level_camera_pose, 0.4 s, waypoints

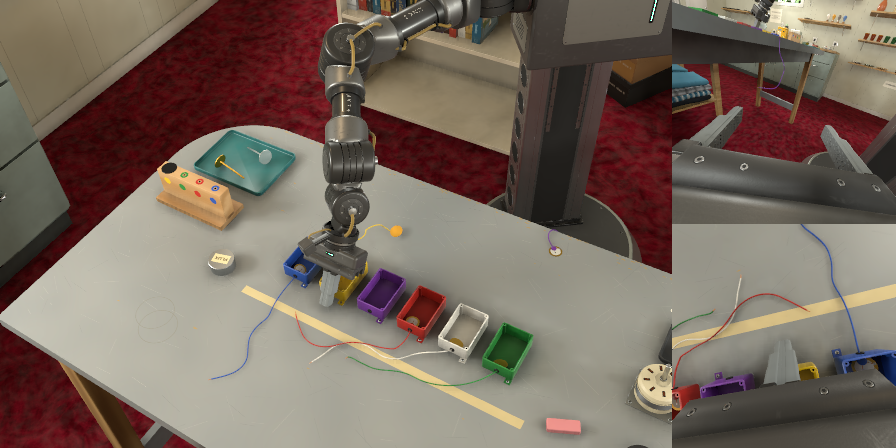R -118 1190 903, -26 88 -39, -84 0 55, 0. L 674 1317 1088, -99 13 7, 7 3 100, 110. Camera 2062, -6 73 68, 100 8 0
R470798476474588461416500555000 L669829522401513507507503600110

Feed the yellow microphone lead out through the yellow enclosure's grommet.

R464795468468582452416500555000
